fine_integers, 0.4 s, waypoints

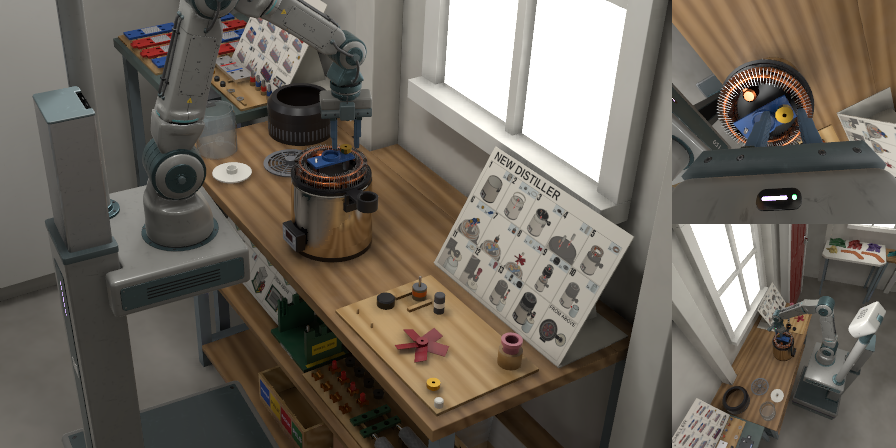R 460 3 254, 0 0 -100, 93 -36 0, 38. Base. Camera -460 -1819 1363, 37 75 -55, 90 -44 0
46010,347,25358,25895,17770,82,3818,0,0,0

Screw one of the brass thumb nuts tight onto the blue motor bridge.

46050,352,25117,14557,27774,96,3818,-6,5,3
